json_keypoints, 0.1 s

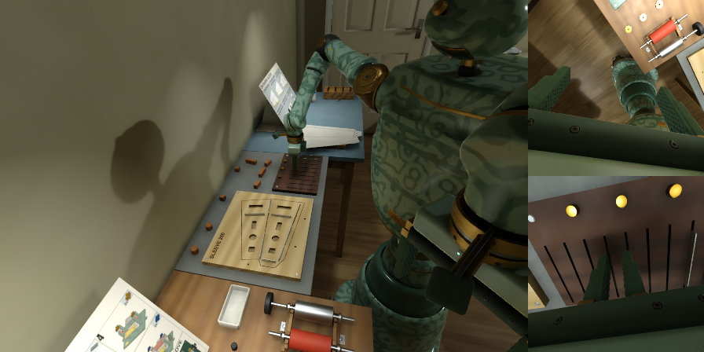R 176 -511 57, 1 0 -100, -60 -80 -1, 17. L 450 291 443, 0 0 -100, 0 -100 0, 110. Base. Camera 678 356 762, -30 -74 -60, -90 43 -8
{"right": {"points": [175.1, -510.8, 177.0, 186.9, -496.0, 57.1, 165.0, -525.5, 57.0]}, "left": {"points": [450.5, 290.8, 563.1, 450.5, 225.8, 443.1, 450.4, 355.8, 443.0]}, "base": [0.0, 0.0, 0.000]}

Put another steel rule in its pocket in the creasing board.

{"right": {"points": [131.4, -538.1, 175.7, 142.6, -523.0, 55.8, 119.9, -551.8, 55.7]}, "left": {"points": [450.7, 290.8, 563.1, 450.7, 225.8, 443.1, 450.6, 355.8, 443.1]}}
